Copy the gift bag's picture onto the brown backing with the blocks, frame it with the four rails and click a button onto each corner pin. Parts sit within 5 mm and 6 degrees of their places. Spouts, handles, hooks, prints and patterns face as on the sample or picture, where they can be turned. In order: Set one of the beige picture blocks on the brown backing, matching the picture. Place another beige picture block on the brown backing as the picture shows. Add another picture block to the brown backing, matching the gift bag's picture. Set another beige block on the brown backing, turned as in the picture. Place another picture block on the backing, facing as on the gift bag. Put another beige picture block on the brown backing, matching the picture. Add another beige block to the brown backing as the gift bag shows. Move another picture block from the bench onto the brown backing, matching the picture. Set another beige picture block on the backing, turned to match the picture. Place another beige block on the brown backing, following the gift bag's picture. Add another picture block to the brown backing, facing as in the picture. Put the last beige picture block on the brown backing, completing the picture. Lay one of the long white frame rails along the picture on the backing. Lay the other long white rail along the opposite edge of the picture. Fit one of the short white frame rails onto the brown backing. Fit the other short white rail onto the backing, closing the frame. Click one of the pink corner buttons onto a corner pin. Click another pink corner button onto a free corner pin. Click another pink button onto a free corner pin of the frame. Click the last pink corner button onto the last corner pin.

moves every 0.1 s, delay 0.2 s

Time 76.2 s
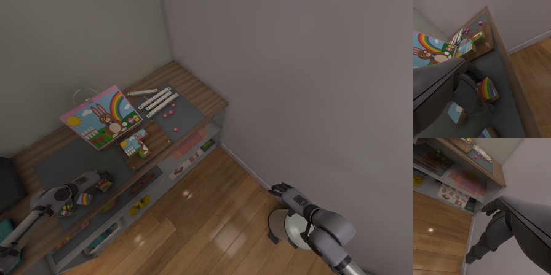C565 R585684259500600500448500586096t515488623i526605624m505606625r484606622l460602603e625608168 L370701277500600500453500412061t514491624i524416625m505415626r489460566l473462559e371607191 E501564

Lt501495500i500505500m500505500
Lm500505500
Lt500495500i500505500m500506500
Lt500496500i500505500m500506500
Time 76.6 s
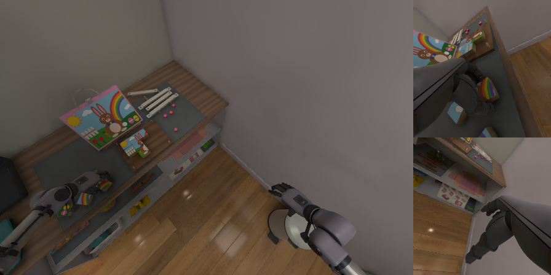C565 R585684259500600500448500586096t515488623i526605624m505606625r484606622l460602603e625608168 L369701277500600500453500412054t515488624i524419625m505419626r489460566l473462559e371607191 E501564

Lt500496500i500505500m500506500
Lt500499500i500501500m500501500
L499498500t500493499i500502499m500503498r500500499l500500499
L499487500t501485498i500505499m500506498r500500497l500500497
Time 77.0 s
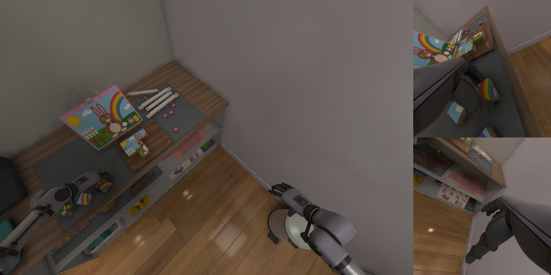C565 R585684259500600500448500586096t515488623i526605624m505606625r484606622l460602603e625608168 L369701277500600500453500412048t515486625i523423626m505424626r489460566l473462559e371607191 E501564

L501476502500499500500t501482497i499508499m500508498
L508471511499494500500r500500497l500500498
L519473520499487500500t501482497i499510499m500510498r500500497l500500498
L530481529500482500500r500500497l500500498
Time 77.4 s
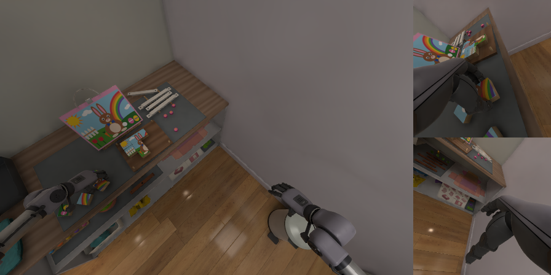C565 R585684259500600500448500586096t515488623i526605624m505606625r484606622l460602603e625608168 L370694278499600500455500411046t515484624i523423625m505423625r489460563l473462557e367599192 E501564

L533489533501479499500r500500497l500500498
L535493539501476500500
L538493544501473501500r500499497l500499498
L541494546501471501500
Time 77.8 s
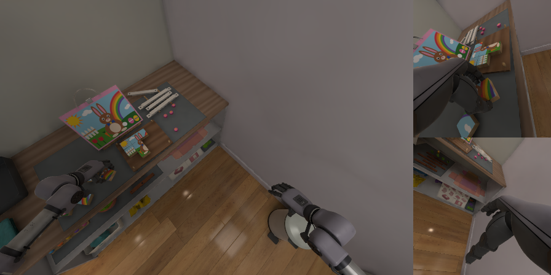C565 R585684259500600500448500586096t515488623i526605624m505606625r484606622l460602603e625608168 L381687290500600499479499402046t515484624i523424625m505424625r489460560l473462554e371607190 E501564

L542496545501471500500
L542499545500472500500r500499498l500499498
L543504547500471500500
L542508544499473501500
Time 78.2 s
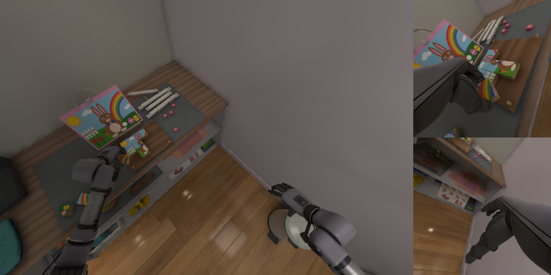C565 R585684259500600500448500586096t515488623i526605624m505606625r484606622l460602603e625608168 L395685306500600500515500401046t515484624i523424625m505424625r488459557l473461553e402641201 E501564

L540511542499474501500
L535512537500478501500
L529512530500482501500
L521509520500487501500
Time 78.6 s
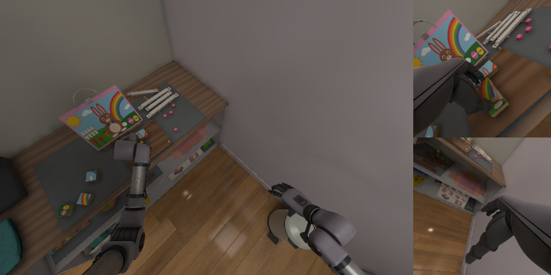C565 R585684259500600500448500586096t515488623i526605624m505606625r484606622l460602603e625608168 L413688327501600500556499417046t515484624i523424625m505424625r488458556l472461551e437651225 E501564

L509504509
hold
hold
hold
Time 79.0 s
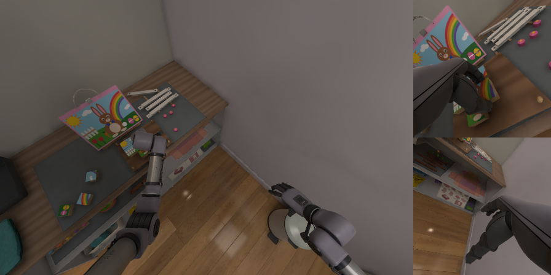C565 R585684259500600500448500586096t515488623i526605624m505606625r484606622l460602603e625608168 L420691334500600500568500427046t515484624i523424625m505424625r488458556l472461551e449648235 E501564

L501508500500500499500
L501516500501500498500
L500518499
L498514498
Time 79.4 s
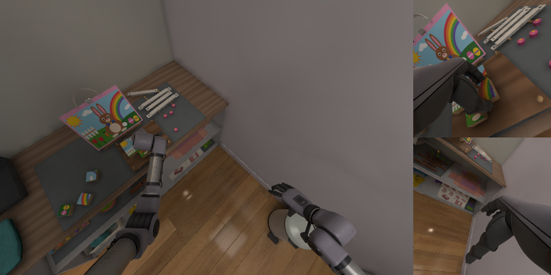C565 R585684259500600500448500586096t515488623i526605624m505606625r484606622l460602603e625608168 L420693334500600500568500426046t515484624i523424625m505424625r488458556l472461551e449648235 E501564

L498507499
hold
hold
hold
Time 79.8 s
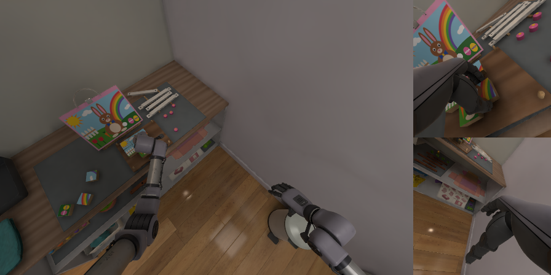C565 R585684259500600500448500586096t515488623i526605624m505606625r484606622l460602603e625608168 L420698334501600501568500426046t515484624i523424625m505424625r488458556l472461551e448648234 E501564

hold
Lt501486498i500507499m500507498r500499500l500499500
Lt500495500i500502500m500502500
Lt500501500i500499500m500499500r500501500l500501500
Lr500501500l500501500
Li500499500m500499500
L500500500501500501500t500501500i500499500m500499500
L501497499505500505500t500503500i500497500m500497500
L501495497510500509500t500506500i501494500m500493500r500501503l500501502
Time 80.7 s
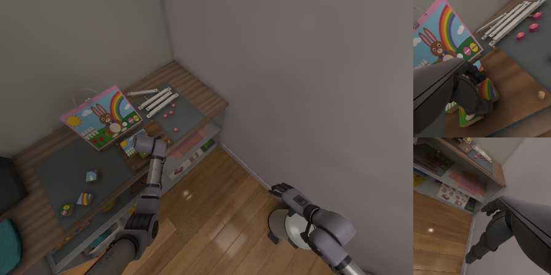C565 R585684259500600500448500586096t515488623i526605624m505606625r484606622l460602603e625608168 L420698334501600501568500426050t515487624i523422626m505422626r488458556l472461551e448648234 E501564

L500495498512499510500t500504500m500495500r500501505l500501504
L497496502511500509500t500502500r500500507l500501505
L492496509506500506500r500501506l500501505
L488499513r500501505l500500504
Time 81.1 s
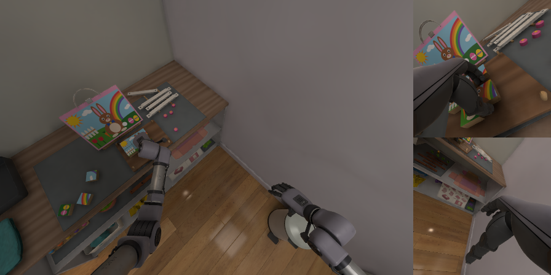C565 R585684259500600500448500586096t515488623i526605624m505606625r484606622l460602603e625608168 L419696334491599512567515428059t515491624i524417626m505416626r488459558l473462553e450650229 E501564

L487499514l500500503
L490500511
L495500506t500499500
L498500502501500500500
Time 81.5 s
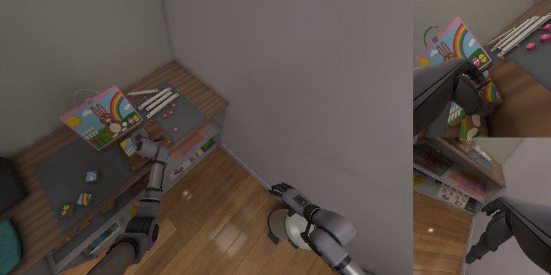C565 R585684259500600500448500586096t515488623i526605624m505606625r484606622l460602603e625608168 L414695339486597517566522428060t515492624i524416626m505416626r489460565l473462559e448649232 E501564

hold
hold
hold
hold
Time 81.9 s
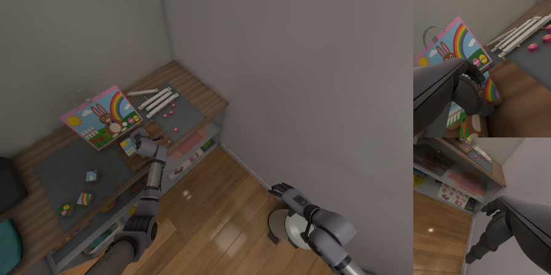C565 R585684259500600500448500586096t515488623i526605624m505606625r484606622l460602603e625608168 L413695340486597518566523429060t515491624i524416626m505416626r489460566l473462559e447649233 E501564

L501500500
hold
L501500501
hold
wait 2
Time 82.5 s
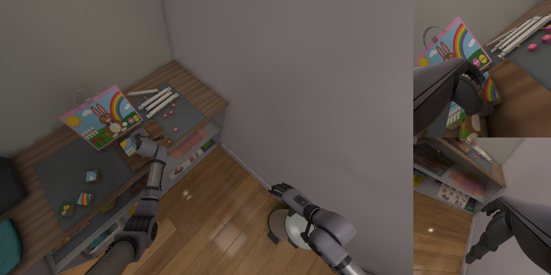C565 R585684259500600500448500586096t515488623i526605624m505606625r484606622l460602603e625608168 L414695340486597518566523429060t515491624i524416626m505416626r489460566l473462559e447649233 E501564

hold
L499500501
hold
hold
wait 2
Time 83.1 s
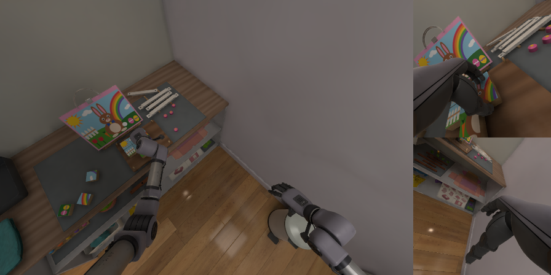C565 R585684259500600500448500586096t515488623i526605624m505606625r484606622l460602603e625608168 L414695340486597518566523429060t515491624i524416626m505416626r489460566l473462559e447648233 E501564

Rr500499500
Rr502480501l502492504
Rr504448487l508464505
Rr505438457l512440485
Rr503460447l510448457
Rr500487461l504475455
Rl500496475
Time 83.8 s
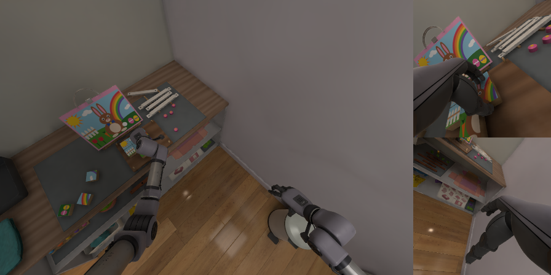C565 R585684259500600500448500586096t515488623i526605624m505606625r488552606l469562607e625608168 L414695340486597518566523429060t515491624i524416626m505416626r489460566l473462559e447648233 E501564

Rr500500495l500501491
Rl500501496 L500498500
L501492498500501500500
L503486496
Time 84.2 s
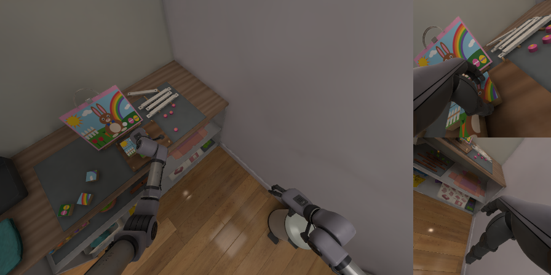C565 R585684259500600500448500586096t515488623i526605624m505606625r489540567l473537562e625608168 L414695340486597518566523429060t515491624i524416626m505416626r489460566l473462559e447648233 E501564

L503482491499503500500
L501481485498507500500
L500485472497513500500
L500489458496519500500
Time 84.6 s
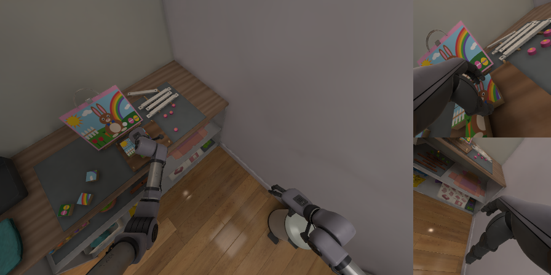C565 R585684259500600500448500586096t515488623i526605624m505606625r489540566l473538560e625608168 L415690338486597518565523427060t515491624i524416626m505416626r489460566l473462559e448649231 E501564

L501491448495523499500
L501490444495526499500
L501489442495527500500
L502490441495527500500
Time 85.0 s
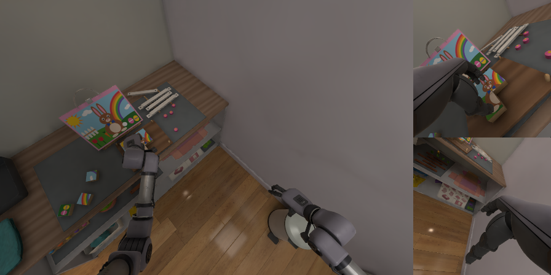C565 R585684259500600500448500586096t515488623i526605624m505606625r489540566l473538560e625607168 L415684322490598515544518412060t515491624i524416626m505416626r489460566l473462559e442653214 E501564

L502493441494527499500
L502496442494528499500
L501499442494528499500
L502502441494528499500
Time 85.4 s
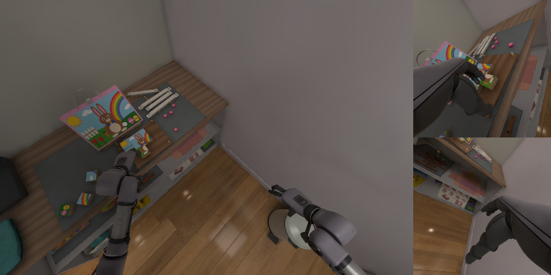C565 R585684259500600500448500586096t515488623i526605624m505606625r489540566l473538560e625607168 L417680298495599511507512401060t515491624i524416626m505416626r489460566l473462559e424649188 E501564

L502506444494526499500
L502508449495523499500
L502509458496519499500
L501508468496515499500
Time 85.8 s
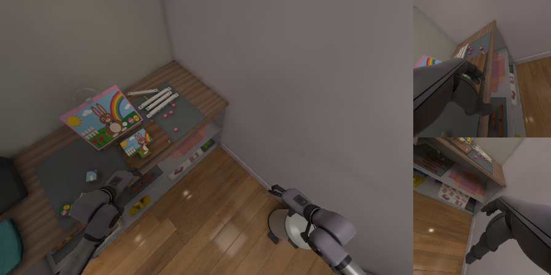C565 R585684259500600500448500586096t515488623i526605624m505606625r489540566l473538560e625607168 L419681273498600505468504405060t515491624i524416626m505416626r489460566l473462559e394626170 E501564

L500505482497509499500
L499502493
hold
L500501500500500500500
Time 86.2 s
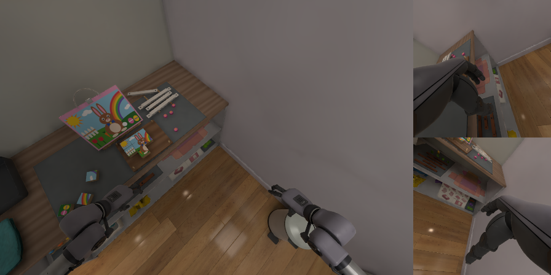C565 R585684259500600500448500586096t515488623i526605624m505606625r489540566l473538560e625607168 L419684259500600500448500415060t515491624i524416626m505416626r489460566l473462559e378607169 E501564

hold
hold
hold
hold
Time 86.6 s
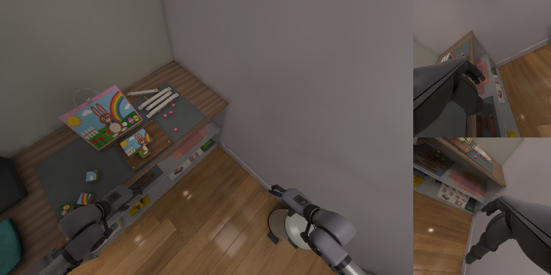C565 R585684259500600500448500586096t515488623i526605624m505606625r489540566l473538560e625608168 L419684259500600500447500415060t515491624i524416626m505416626r489460566l473462559e378606169 E501564

L499500500
hold
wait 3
B502502504
B505505511
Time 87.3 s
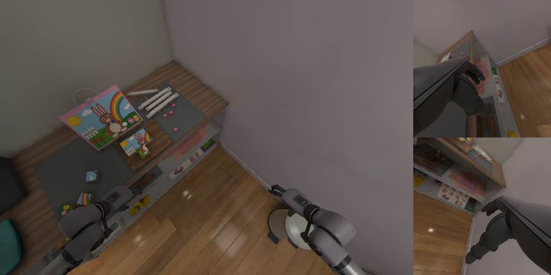C565 R585684259500600500448500586096t515488623i526605624m505606625r489540566l473538560e625608168 L419684259500600500447500415060t515491624i524416626m505416626r489460566l473462559e378606169 E501564

B509508520
B513510527
B516513535
B519517543
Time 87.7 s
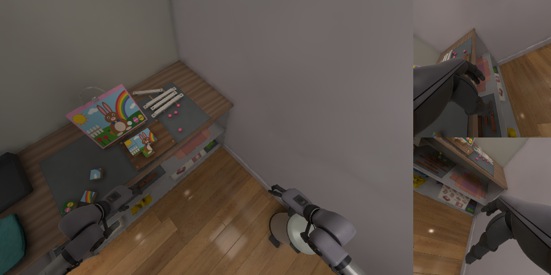C565 R585684259500600500448500586096t515488623i526605624m505606625r489540566l473538560e625608166 L419684259500600500447500415060t515491624i524416626m505416626r489460566l473462559e378606170 E501564

B522520551
B526523557
B528525562
B530527567
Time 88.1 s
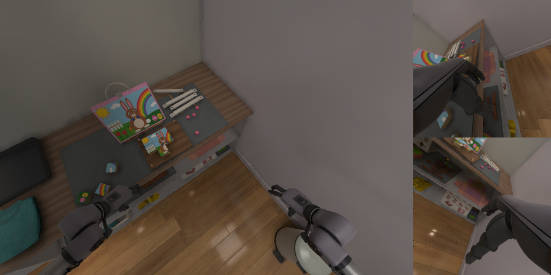C565 R585684259500600500448500586096t515488623i526605624m505606625r489540566l473538560e625608168 L419684259500600500447500415060t515491624i524416626m505416626r489460566l473462559e378605169 E501564

B532529574
B533531578
B534532580
B536534583
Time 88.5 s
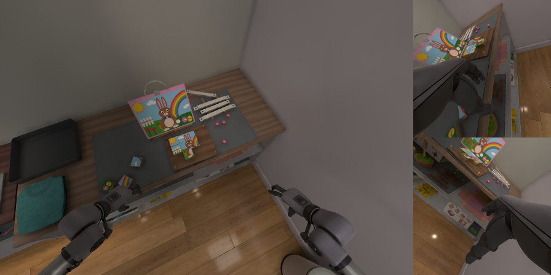C565 R585684259500600500448500586096t515488623i526605624m505606625r489540566l473538560e626608163 L419684259500600500447500415060t515491624i524416626m505416626r489460566l473462559e378605170 E501564

B537534584
B538535587
B538535587
B537535585
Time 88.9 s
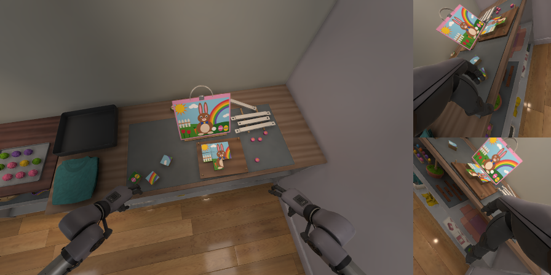C565 R585684259500600500448500586096t515488623i526605624m505606625r489540566l473538560e626608162 L419684259500600500447500415060t515491624i524416626m505416626r489460566l473462559e378605171 E501564

B536535585
B535533582
B535532580
B533531576
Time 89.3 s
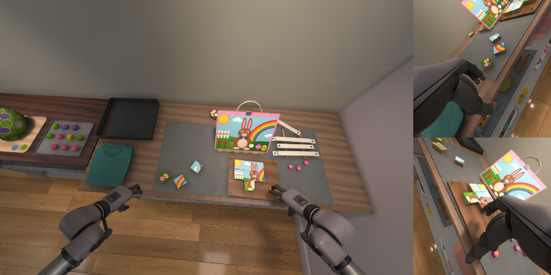C565 R585684259500600500448500586096t515488623i526605624m505606625r489540566l473538560e626608162 L419684259500600500447500415060t515491624i524416626m505416626r489460566l473462559e378605171 E501564

B530528570
B528526565
B526523560
B525521555
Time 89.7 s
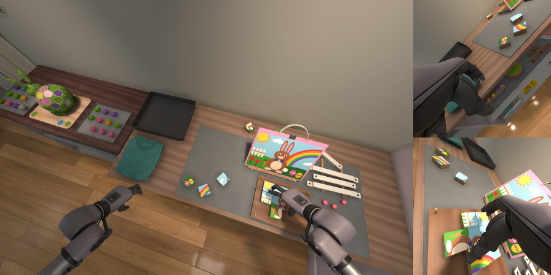C565 R584684259500600500448500586096t515488623i526605624m505606625r489540566l473538560e626608164 L419684259500600500447500415060t515491624i524416626m505416626r489460566l473462559e378605170 E501564

B521518546
B518516540
B514513533
B511509525
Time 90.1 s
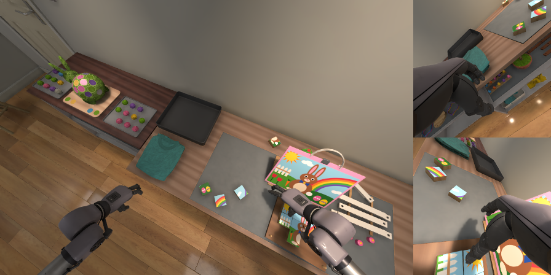C565 R585684259500600500448500586096t515488623i526605624m505606625r489540566l473538560e625608165 L419684259500600500447500415060t515491624i524416626m505416626r489460566l473462559e378605170 E501564

B508506516
B504503508
hold
L500500499
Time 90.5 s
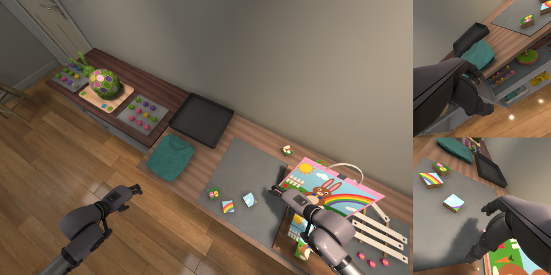C565 R585684259500600500448500586096t515488623i526605624m505606625r489540566l473538560e625608167 L419684259500600500447500415060t515491624i524416626m505416626r489460566l473462559e378605169 E501564

hold
hold
hold
hold
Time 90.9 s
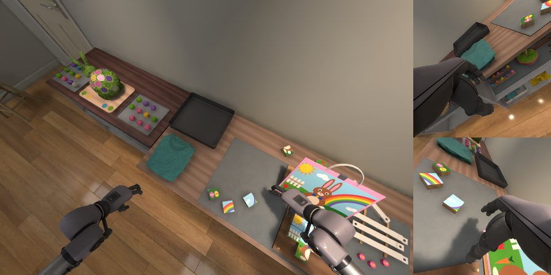C565 R585684259500600500448500586096t515488623i526605624m505606625r489540566l473538560e625608168 L419684259500600500447500415060t515491624i524416626m505416626r489460566l473462559e377605169 E501564

E496500
E477503
E446506
E412510
E387512
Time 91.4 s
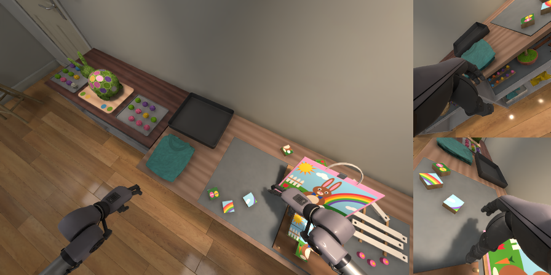C565 R584684261500600500447500585096t515488623i526605624m505606625r489540566l473538560e626608170 L419684257500600500449500414060t515491624i524416626m505416626r489460566l473462559e379605167 E500565

E380513
E392511
E421508
hold
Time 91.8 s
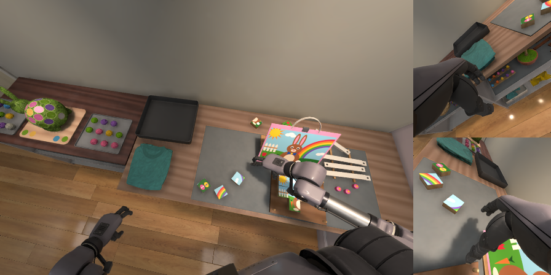C568 R567683292500600500417500556096t515488623i526605624m505606625r489540566l473538560e642607226 L416683223500600500487500401060t515491624i524416626m505416626r489460566l473462559e416605124 E476567

hold
hold
hold
hold
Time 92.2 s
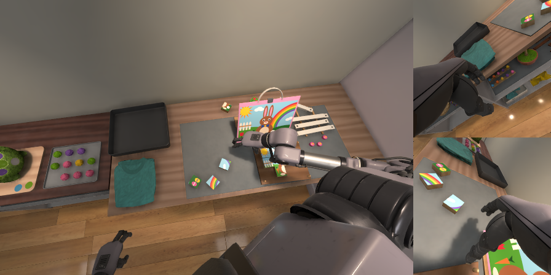C569 R549683308500600500405500533096t515488623i526605624m505606625r489540566l473538560e639606263 L423683201500600500514500401060t515491624i524416626m505416626r489460566l473462559e448604106 E461569

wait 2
R488500509501502499500t500503501i500497501m500497500
R475499518503504499500t500507501i499493501m500493500
R459497525504506499500t500509501i499491501m500490500
R454495530504507498500t500510500i499490500m500489500
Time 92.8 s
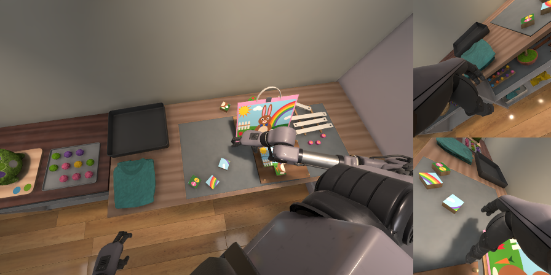C569 R548683309501600501406500533096t515488623i526605625m505606625r489540566l473538560e637610262 L423683201500600500515500401060t515491624i524416626m505416626r489460566l473462559e449604105 E461569

R448494535504507497500t500510500i499491500m500489500
R446494537505508497500t500511500i499490500m500490500
R449496540505513497500t500506500i500496500m500495500
R458498543505519496500t500505500i500497500m500496500
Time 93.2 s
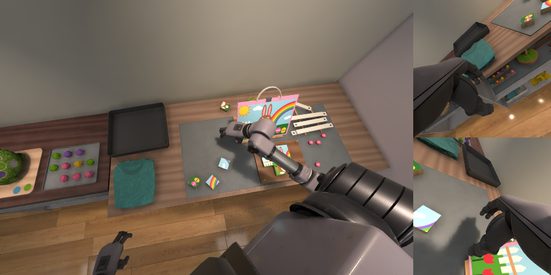C569 R529681322503600506409500542076t515501624i525592626m505592625r489540566l473538560e605642252 L423683201500600500515500401060t515491624i524416626m505416626r489460566l473462559e449604105 E461569

R478499545504526494500t500504500i500499500m500498500
R497501544504532494500t500513500i500495500m500494500r500501498l500500498
R512504542503535494500t500501500i500499500m500499500r500501500l500499500
R516506540503536494500i500499500r500500501
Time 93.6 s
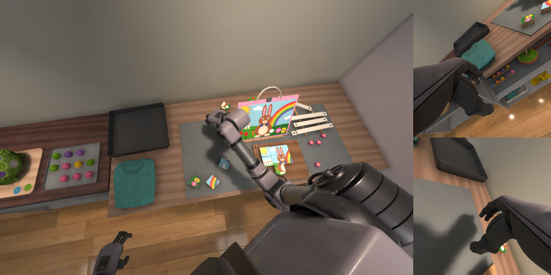C569 R512680339510599510423502563062t515509624i524586626m505586625r489540566l473538560e568652254 L423683201500600500515500401060t515491624i524416626m505416626r489460566l473462559e450604105 E461569

R518506540503536494500l500500501
R518508540503536494500
R519509541503537493500
R520511541503537493500
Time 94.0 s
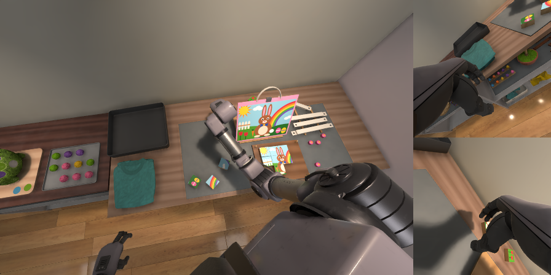C569 R516682355522598504463505593059t515511624i524584626m505584625r489540566l473537560e557651264 L423683201500600500515500401060t515491624i524416626m505416626r489460566l473462559e449604105 E461569

R519511539503535494500
R519512538502534494500
R517510534502529495500
R514509527502523496500
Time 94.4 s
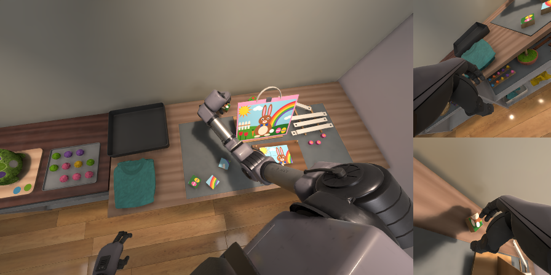C569 R523686371529595492514504599059t515510624i524584626m505585625r489540566l473538560e547645280 L423683201500600500515500401060t515491624i524416626m505416626r489460566l473462559e449604105 E461569

R510506515502513498500
hold
R503501500
hold
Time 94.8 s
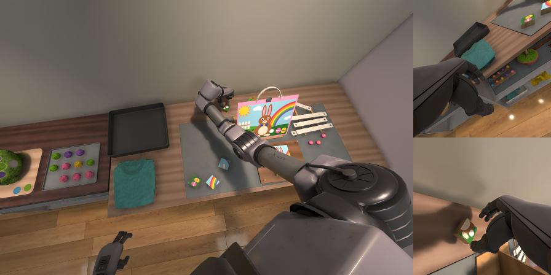C569 R527689381530594484544501590059t515510624i524584626m505585625r489540566l473538560e539635295 L423683201500600500515500401060t515491624i524416626m505416626r489460566l473462559e449604105 E461569

R501502500
R502514499500500499500
R503526497499501498500
R502531497
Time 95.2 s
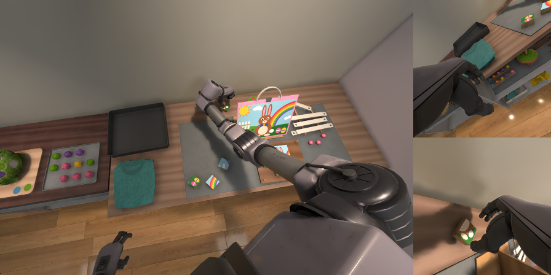C569 R528690382530594484546500589059t515510624i524584626m505585625r489540566l473538560e540635295 L423683201500600500515500401060t515491624i524416626m505416626r489460566l473462559e449604105 E461569

R500527499
R500516500
hold
hold
